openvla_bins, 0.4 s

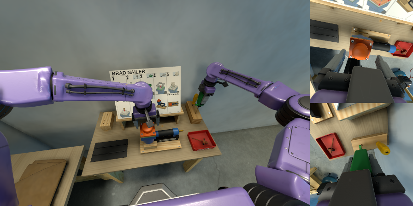R 316 -25 693, 0 69 72, -3 -72 69, 46. L -38 105 525, 5 68 73, 99 -13 6, 94. Base. Camera 1470, 0 -69 -72

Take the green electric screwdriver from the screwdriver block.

105 116 95 129 164 166 99 125 115 123 135 168 90 254 128 128 128
